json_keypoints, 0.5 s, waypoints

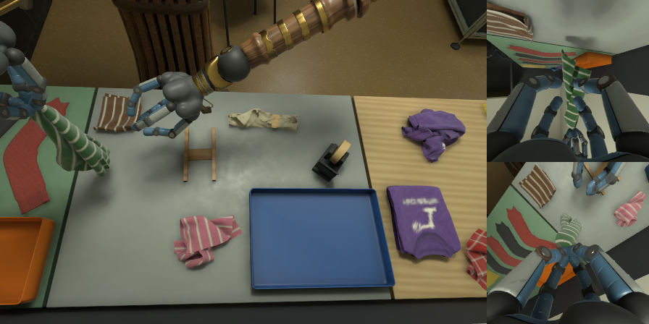R 614 -97 381, 0 1 -100, 100 8 1, 0, tips 0 -9 179, 11 -1 178, 2 10 177, -8 2 179. L 537 44 195, 33 -84 -42, 55 54 -64, 39, tips 0 29 179, 30 0 179, 0 -30 179, -30 0 179. Base. Camera 890 266 800, -37 7 -93, 1 100 7
{"right": {"points": [613.1, -97.4, 500.6, 603.7, -97.5, 380.5, 623.7, -95.9, 380.6], "thumb": [0.0, -9.0, 178.8], "index": [11.0, -0.7, 178.3], "middle": [2.4, 10.4, 177.4], "ring": [-8.3, 1.9, 178.5]}, "left": {"points": [496.5, 144.7, 245.6, 552.8, 59.6, 175.8, 520.5, 27.7, 213.8], "thumb": [0.0, 28.9, 178.8], "index": [29.9, 0.0, 179.1], "middle": [0.1, -29.9, 179.0], "ring": [-29.7, 0.2, 179.0]}, "base": [0.0, 0.0, 0.000]}

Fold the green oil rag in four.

{"right": {"points": [614.4, -99.7, 499.4, 604.9, -99.7, 379.4, 624.9, -98.1, 379.5], "thumb": [0.0, 15.1, 162.2], "index": [-22.0, 0.5, 153.4], "middle": [-0.2, -21.1, 153.7], "ring": [25.9, 0.0, 152.0]}, "left": {"points": [466.7, 111.0, 236.8, 541.5, 38.4, 173.7, 525.1, 10.2, 200.9], "thumb": [0.0, 20.7, 175.7], "index": [18.2, 0.0, 175.1], "middle": [0.1, -18.2, 175.0], "ring": [-18.1, 0.2, 175.1]}, "base": [0.0, 0.0, 0.001]}
